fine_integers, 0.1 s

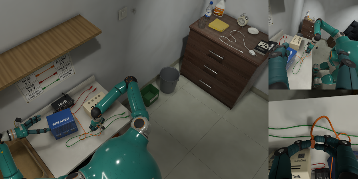R 401 -111 68, 15 0 -99, 0 100 0, 7, tips 0 -13 129, 12 10 131, -12 10 131. L 450 183 410, -11 -95 -30, -94 0 33, 126, tips 0 75 145, 12 -74 147, -12 -74 147. Base. Camera -362 237 1553, 44 -41 -80, -68 -73 0
40144,-11122,6790,-34,29862,2,652,0,-1344,12934,1152,1033,13067,-1152,1003,13096,44978,18262,41045,15353,-12029,7421,12610,0,7514,14544,1152,-7409,14653,-1151,-7409,14653,0,0,0

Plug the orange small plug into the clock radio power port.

40159,-11097,6788,-34,29871,-25,0,0,59,12021,1152,-217,12219,-1151,-286,12370,44992,18304,41034,15361,-12013,7442,12610,0,7515,14544,1152,-7409,14653,-1151,-7409,14653,-589,-425,-812
